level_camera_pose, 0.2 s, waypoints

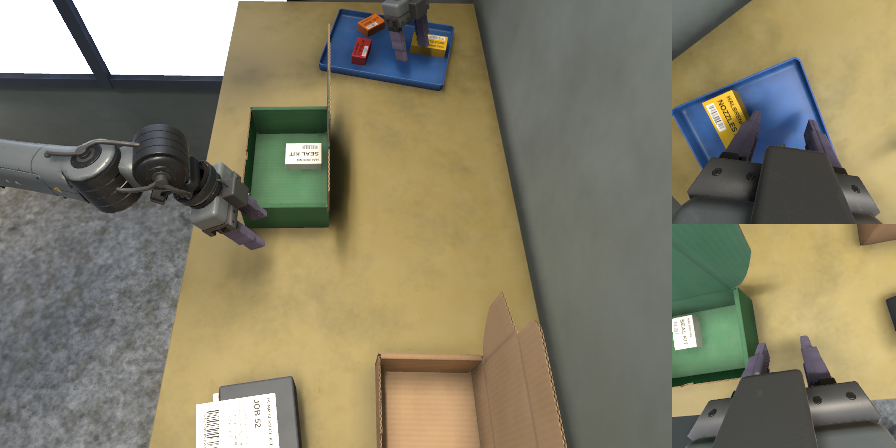R -133 680 398, 47 88 1, 2 0 -100, 46. L 178 740 918, 26 93 -25, -73 2 -69, 63. Base. Camera 800, 0 86 51, 100 0 0
R467670350547588501502500400046 L544685480526593475427502431063 B500500500

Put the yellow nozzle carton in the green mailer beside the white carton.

L548683484533592478439503421063
